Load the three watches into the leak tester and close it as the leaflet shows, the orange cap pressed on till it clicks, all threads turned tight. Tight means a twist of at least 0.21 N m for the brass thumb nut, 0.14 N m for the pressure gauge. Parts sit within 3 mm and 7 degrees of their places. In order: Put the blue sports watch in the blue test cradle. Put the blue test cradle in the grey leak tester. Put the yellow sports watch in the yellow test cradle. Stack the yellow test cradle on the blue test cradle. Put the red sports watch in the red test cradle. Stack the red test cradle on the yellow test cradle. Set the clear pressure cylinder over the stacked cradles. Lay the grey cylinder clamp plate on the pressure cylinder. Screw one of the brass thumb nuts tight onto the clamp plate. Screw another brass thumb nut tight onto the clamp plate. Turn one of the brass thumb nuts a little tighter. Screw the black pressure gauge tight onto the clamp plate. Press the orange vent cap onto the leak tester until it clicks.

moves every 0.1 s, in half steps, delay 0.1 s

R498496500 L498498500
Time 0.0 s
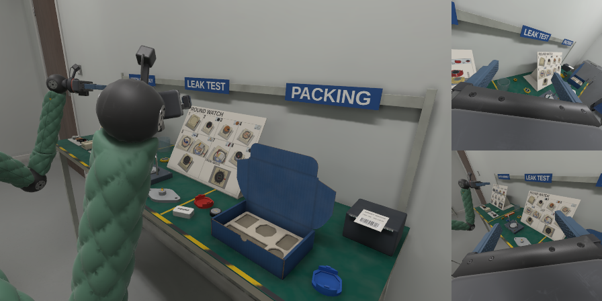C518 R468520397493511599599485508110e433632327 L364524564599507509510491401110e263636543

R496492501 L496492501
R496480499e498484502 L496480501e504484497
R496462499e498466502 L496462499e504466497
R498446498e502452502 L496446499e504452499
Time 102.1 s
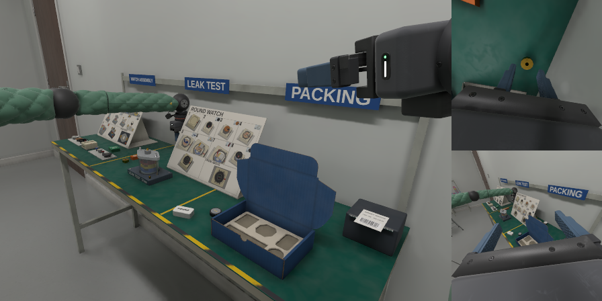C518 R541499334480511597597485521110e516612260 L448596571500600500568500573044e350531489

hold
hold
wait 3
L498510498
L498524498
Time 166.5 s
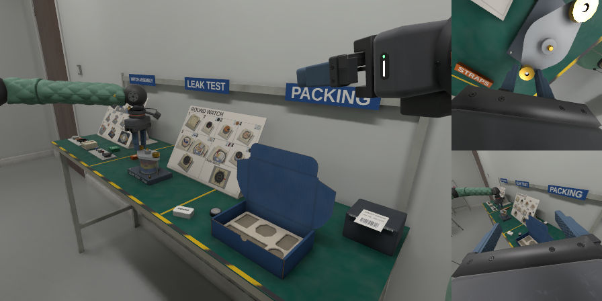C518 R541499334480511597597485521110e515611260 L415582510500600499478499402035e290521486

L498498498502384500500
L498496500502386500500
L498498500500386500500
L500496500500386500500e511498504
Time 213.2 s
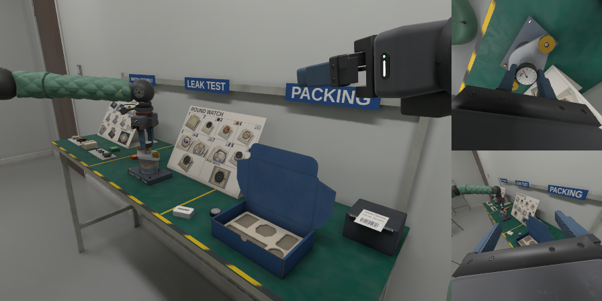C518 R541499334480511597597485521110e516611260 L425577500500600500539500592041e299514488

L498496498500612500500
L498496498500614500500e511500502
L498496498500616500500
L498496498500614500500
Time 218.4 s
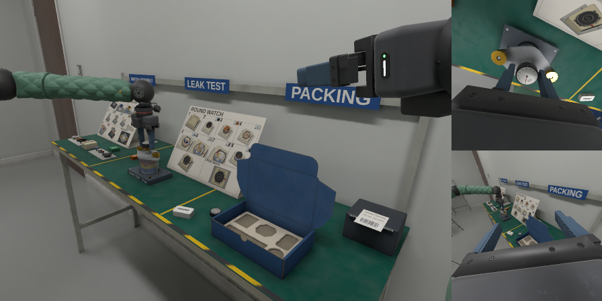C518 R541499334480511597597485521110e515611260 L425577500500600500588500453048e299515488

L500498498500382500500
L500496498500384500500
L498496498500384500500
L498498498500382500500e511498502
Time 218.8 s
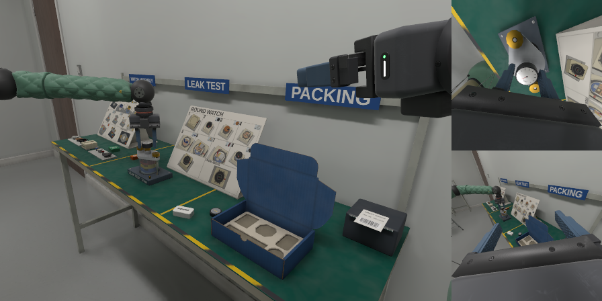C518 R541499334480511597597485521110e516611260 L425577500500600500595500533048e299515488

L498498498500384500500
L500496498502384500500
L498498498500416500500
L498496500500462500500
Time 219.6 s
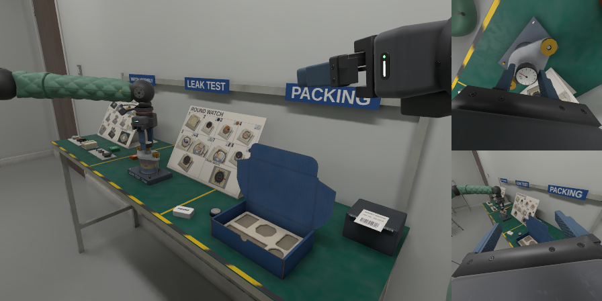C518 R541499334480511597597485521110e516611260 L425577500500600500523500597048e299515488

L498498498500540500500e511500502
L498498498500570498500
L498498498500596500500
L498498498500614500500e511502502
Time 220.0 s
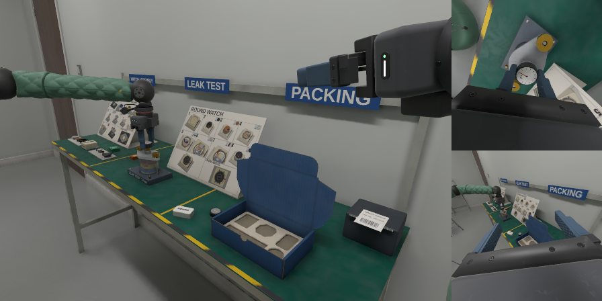C518 R541499334480511597597485521110e515611260 L425577500500600500548500588041e299515488

L498498498500616500500
L498498498500618500500
L498498498500618500500e511504502
L498498498500618500500
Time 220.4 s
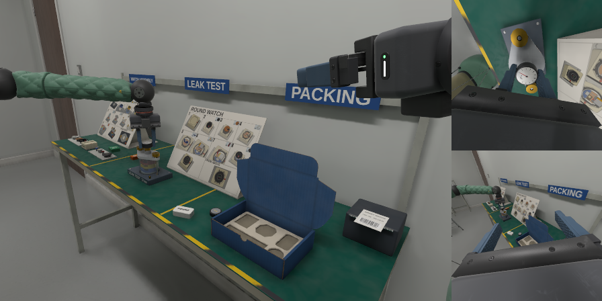C518 R541499334480511597597485521110e516611260 L425577500500600500596500527041e299515488

L498498498500616500500
L498498498500616500500e511502502
L498498498500616500500
L498498498500616500500
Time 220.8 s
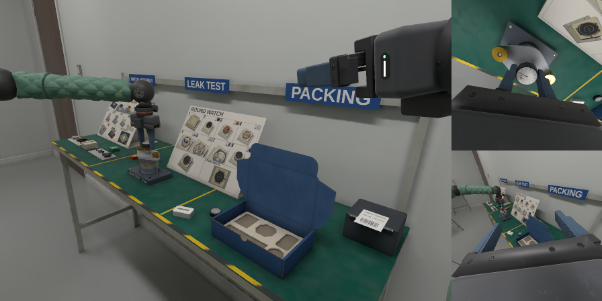C518 R541499334480511597597485521110e516611260 L425577500500600500585500447041e299515488

L498498498500614500500
L498498498500614500500e511502502
L498498498500616500500
L498498498500616502500
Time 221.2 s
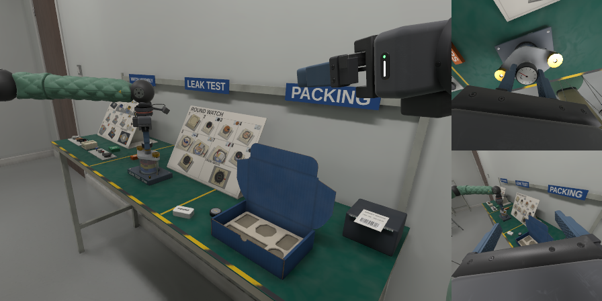C518 R541499334480511597597485521110e516611260 L425577500500600500518500402041e299516488

L498498498500614500500e517504503
L498498498500616500500
L498498498500616500500
L498498498500618500500e512502502
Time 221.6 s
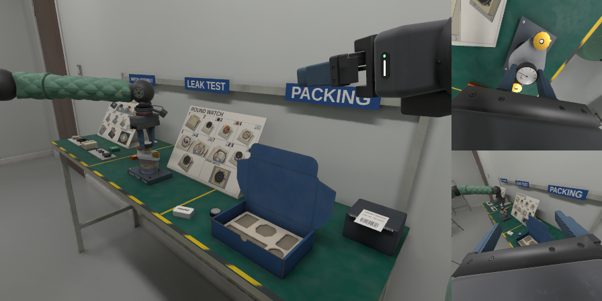C518 R541499334480511597597485521110e515611260 L425577500500600500441500419041e299516488

L498498498500618500500
L498498498500618500500
L498498498500616500500e511500502
L498498498500618500500
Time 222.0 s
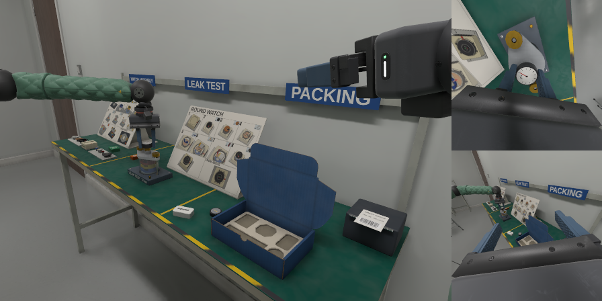C518 R541499334480511597597485521110e516611260 L425577500500600500401500489041e299516488

L498498498502614500500
L498498498500616500500
L498498498500616500500e511500502
L498498498500618500500
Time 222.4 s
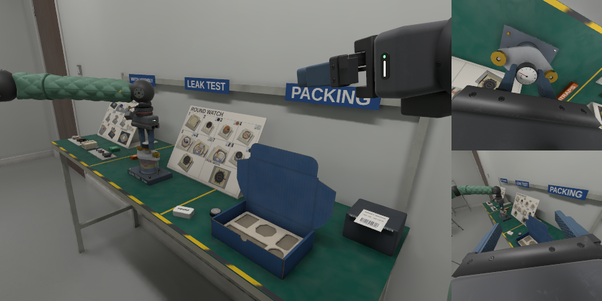C518 R541499334480511597597485521110e516611260 L425577500500600500424500565041e299517488

L498498498500596500500
L498498498500552500500
hold
hold
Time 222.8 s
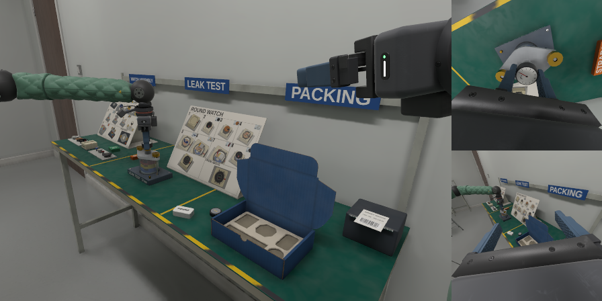C518 R541499334480511597597485521110e516611260 L425577500500600500478500598041e299516488

L498498498500476500510
L498498498500450500507
L498498498500420500500e511498502
L498498498500400500500
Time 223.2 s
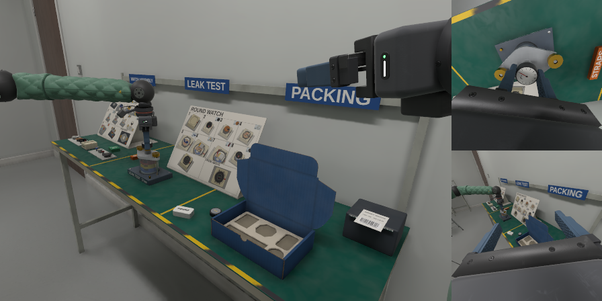C518 R541499334480511597597485521110e516611260 L425577500500600500463500593047e299517488

L500496498500390500500
L500500498500388500500
L500498498500386500500e511498502
L498496498502386500500
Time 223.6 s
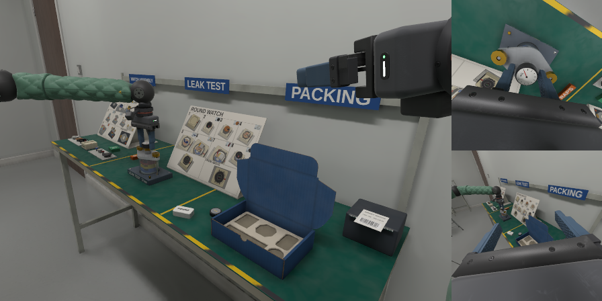C518 R541499334480511597597485521110e516611260 L425578500500600500410500544048e299517488

L498494498502388500500
L498498498500390500500
L500498500500388498500e511502502
L500498500500388500500
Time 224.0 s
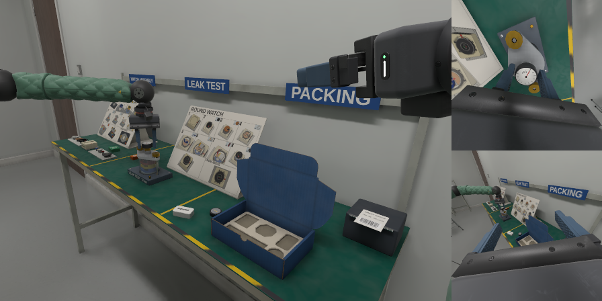C518 R541499334480511597597485521110e515611260 L425577500500600500406500467048e299516488

L500496500500386500500
L498498498500386500500e511502502
L498496498500386500500
L498496498500386500500
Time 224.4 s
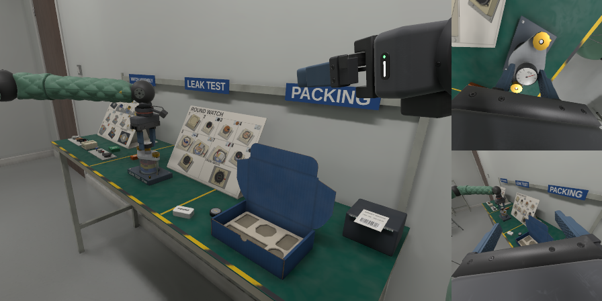C518 R541499334480511597597485521110e515611260 L425578500500600500458500409048e299516488

L498498498500388500500e511502502
L498498500502394500500
L500496500502434500500
L500498498500472500500
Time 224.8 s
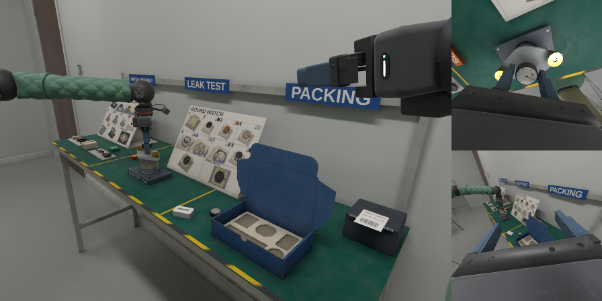C518 R541499334480511597597485521110e515611260 L425577500500600500534500406048e299516488

hold
hold
L498498498500524500481
L498498498500550500500e512496502
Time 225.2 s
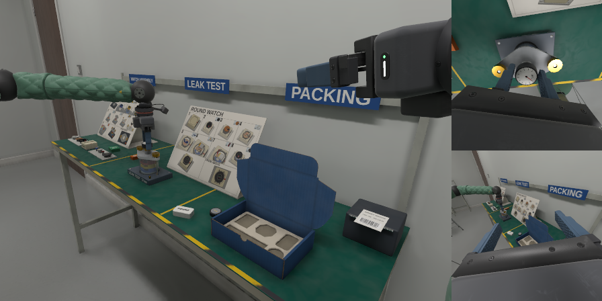C518 R541499334480511597597485521110e515611260 L425577500500600500545500411048e299516488

L498498498500582500500
L500496498500604500500
L498496498500616500500
L498496498500620498500e511504502
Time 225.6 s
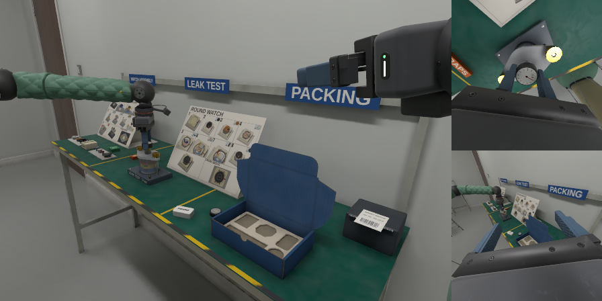C518 R541499334480511597597485521110e516611260 L425578500499600500496500400041e299516488

L498496498500618500500
L498496498500620500500
L498496498500620500500e511504502
L498496498500618500500
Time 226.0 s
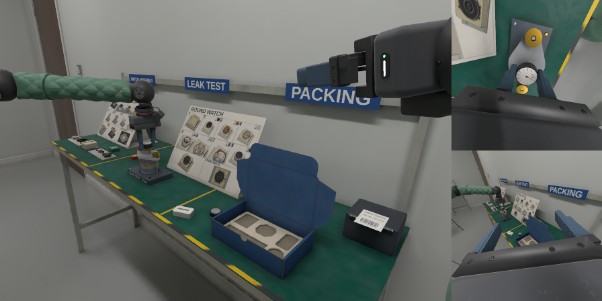C518 R541499334480511597597485521110e515611260 L425578500500600500422500437041e299516488

L498496498500618500500
L498496498500618500500e512500502
L498496498500620500500
L498496498500618500500
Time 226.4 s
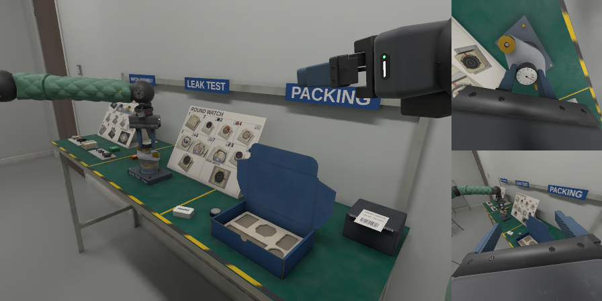C518 R541499334480511597597485521110e515611260 L425578500500600500401500514041e299516488

L498496498500616500500
L498498498500618500500e511498502
L498498498500608500500
L498498498500572500500
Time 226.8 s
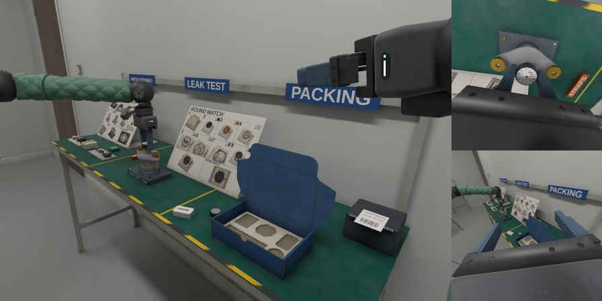C518 R541499334480511597597485521110e516611260 L425578500500600500440500580042e299516488

L498498498500530500500
hold
hold
L500498498500506500500
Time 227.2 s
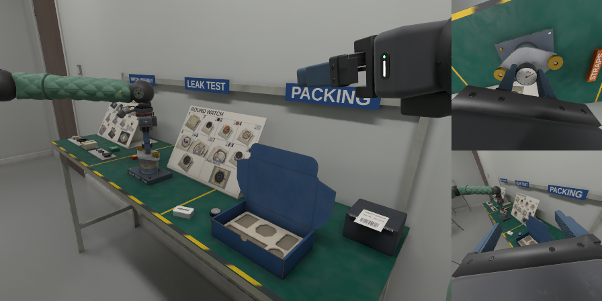C518 R541499334480511597597485521110e516611260 L425578500500600500466500594041e299516488

hold
hold
L500498498500506500516
hold
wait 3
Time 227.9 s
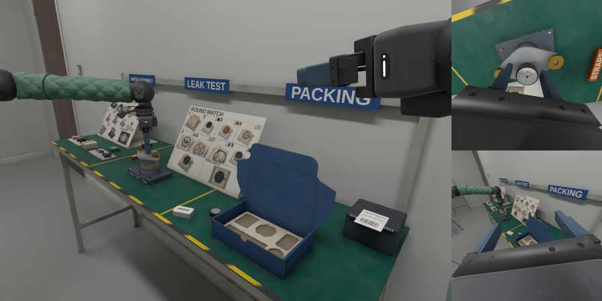C518 R541499334480511597597485521110e516611260 L425578500500600500467500595057e299516488

hold
L498488500
L498472500
L503450495500494500500
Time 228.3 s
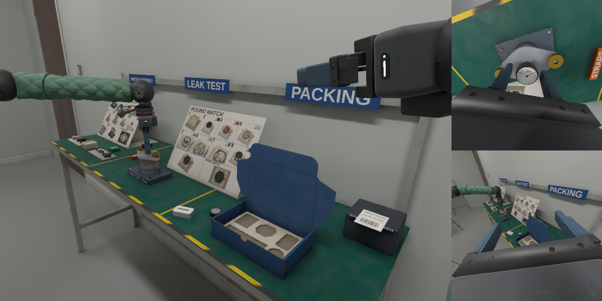C518 R541499334480511597597485521110e516611260 L425577500500600500468500595057e299516488

L516426487500484500500
L542424473500472500500
L570442456500464500500e579474512
L594470442500460500500e605482513
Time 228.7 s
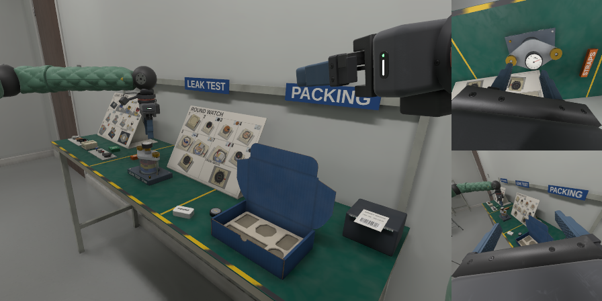C518 R540499334480511597597485521110e516611260 L431564497500600500456500590057e303512489

L606490438500456500500e617490512
L605506436500456500500e621496507
L602510439500458500500e614500502
L603508437502458500500e619500497
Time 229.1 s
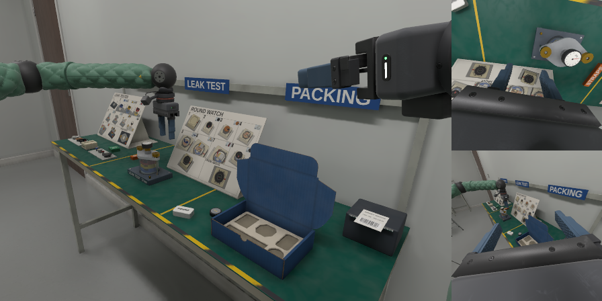C518 R541500334480511597597485521110e515611260 L452563484500600500431500572057e323509491

L602510439502458500500e618506493
L603510437500456498500e620508489
L602512439500456498500e619506483
L600512439500458498500e620502477
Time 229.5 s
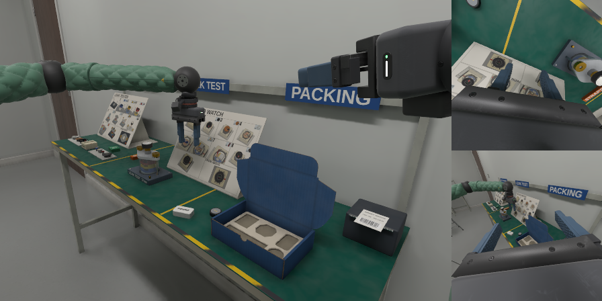C518 R541499334480511597597485521110e515611260 L474565472500600500412500548057e346508490

L604512439500458498500e619510473
L603506437492458499500e620514466
L601510433478458503500e620530463
L602512429466456503500
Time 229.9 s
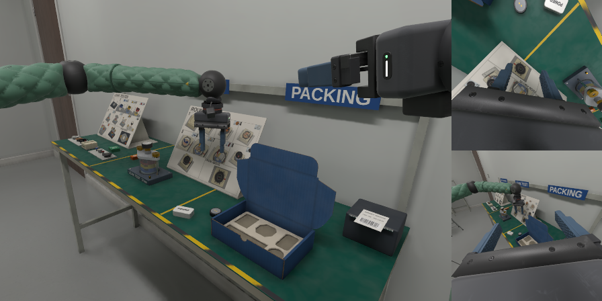C518 R541500334480511597597485521110e516611260 L496568459499600496402500519057e368508484

L604506429460456500500
L604508427457458497500
L606510428457458495500
L604518429458458491500
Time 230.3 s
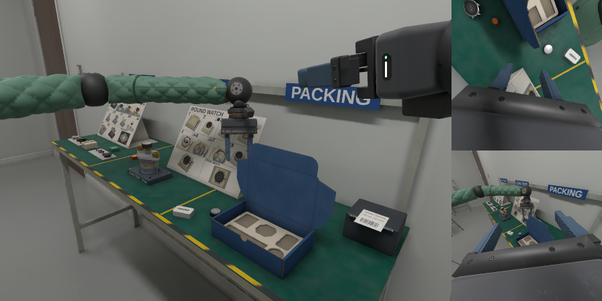C518 R541499334480511597597485521110e516611260 L518570444503595468401500489057e387518477

L600528429457456487500
L594544430463456486500e547584464
L581560436471458486500e537576468
L568572443480458487500
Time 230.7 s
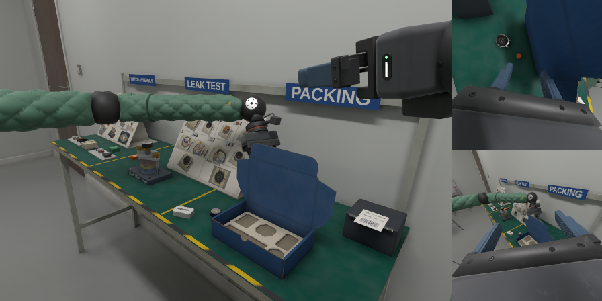C518 R541499334480511597597485521110e516611260 L538578430522582448409499459057e398532471

L551578451486462488500
L535562466491472491500
L519544477495482493500
L510524488
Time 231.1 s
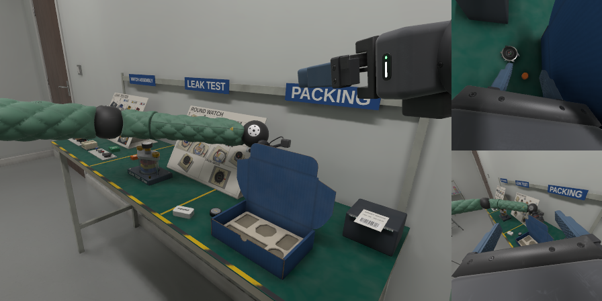C518 R541499334480511597597485521110e516611260 L549592420539575447421499439057e401544467

L501508496
hold
hold
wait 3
L496494501
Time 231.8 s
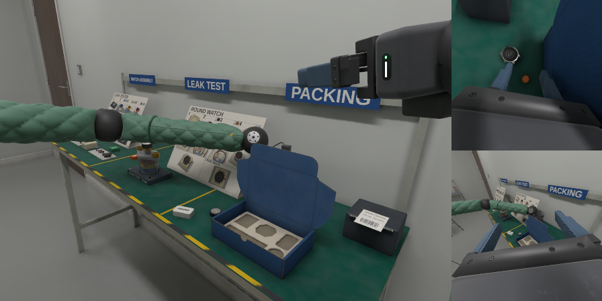C518 R541499334480511597597485521110e516611260 L550595419542575448422500438057e401546466

hold
hold
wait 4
L499508508500496500500
L503520516
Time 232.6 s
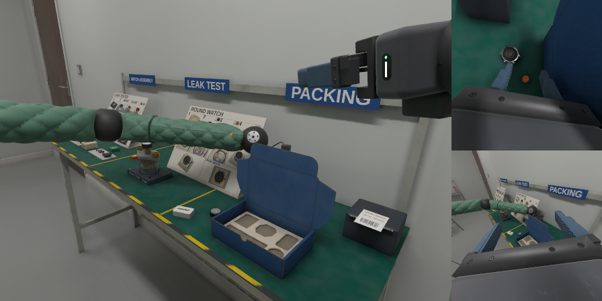C518 R541499334480511597597485521110e516611260 L550594420542575448422500437057e401546467

L502534512
L501542504
L498540498
L498526500500498500500
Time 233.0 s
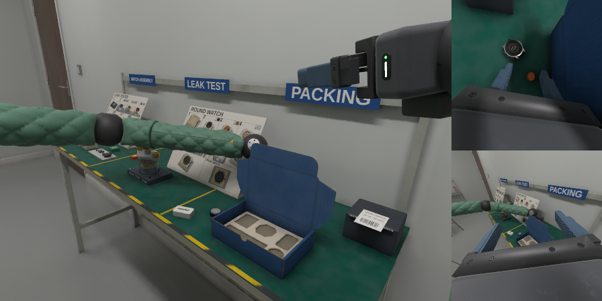C518 R541499334480511597597485521110e516611260 L551602422542575449423500436057e401550465

L496508501
hold
hold
L498498498
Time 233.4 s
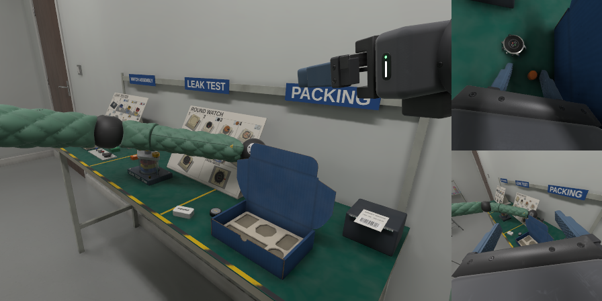C518 R541499334480511597597485521110e516611260 L550605422543575449423500436057e401552465

hold
hold
L498496500500500500460
L498496500500500500460
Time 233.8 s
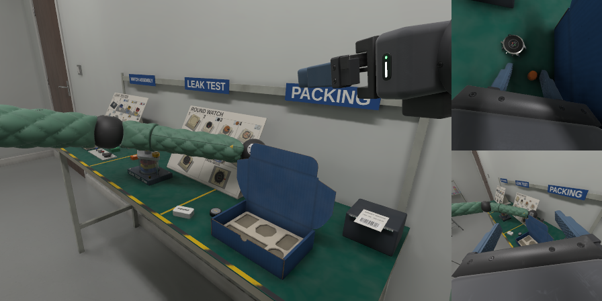C518 R541499334480511597597485521110e516611260 L550605422543575449423500436057e401552465

L498496500500500500460
L496496501500500500477
hold
hold
L498494498
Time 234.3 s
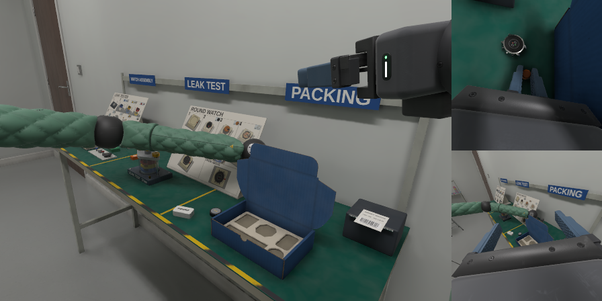C518 R541499334480511597597485521110e516611260 L550605422543575449423500436017e401552465

L498480502
L497460509
L497430517
L495408521
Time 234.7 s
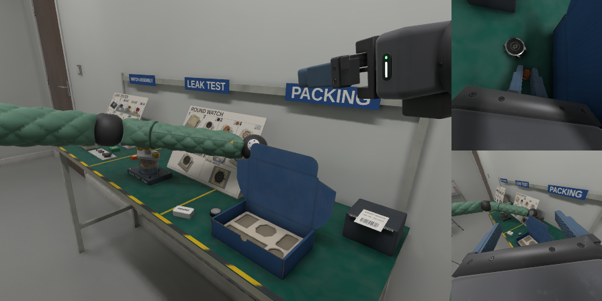C518 R541499334480511597597485521110e516611260 L550600423543575449423500436017e401550466

L490390528
L483384533
L472384539e486448516
L456390542500498500500e470446525
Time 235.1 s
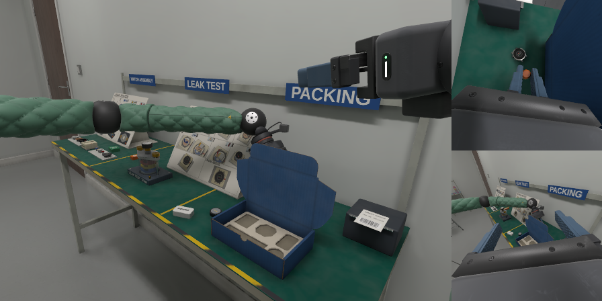C518 R541499334480511597597485521110e516611260 L549579429543575449424500436017e399540469

L430418546500488500500
L408454547500474500500
L396490547498464500500
L390514544498460500500
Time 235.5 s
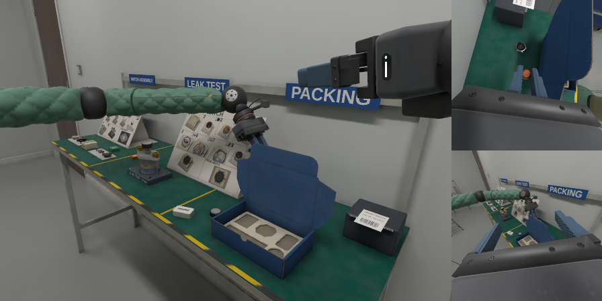C518 R541499334480511597597485521110e516611260 L534565439549575455432500426017e384529478

L387530542500458500500
L389530540500456500500
L385532541500456500500
L383530541500456500500e386486520
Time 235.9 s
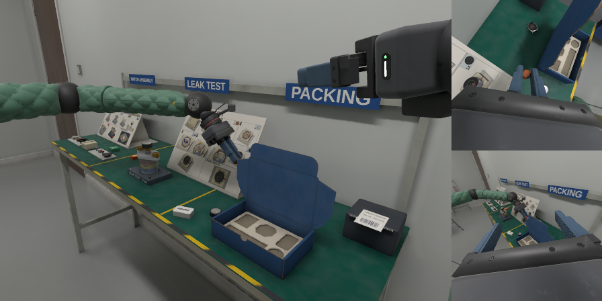C518 R541499334480510597597485521110e516611260 L511571447560575472458500409017e357526488

Re499502504 L385530543500458500500
L385530543500456500500
L385528543498456502500
L381534543498456502500
